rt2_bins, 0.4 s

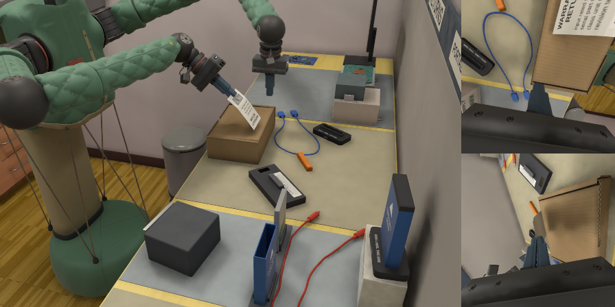R 791 -62 193, 76 8 -64, -64 -7 -76, 0. L 863 90 147, 0 0 -100, -99 -11 0, 0. Base. Camera 1277 -1111 711, -36 76 -54, 91 41 -4

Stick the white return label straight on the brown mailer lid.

0 128 157 128 128 128 131 255 128 129 128 128 128 128 255 128 128 128
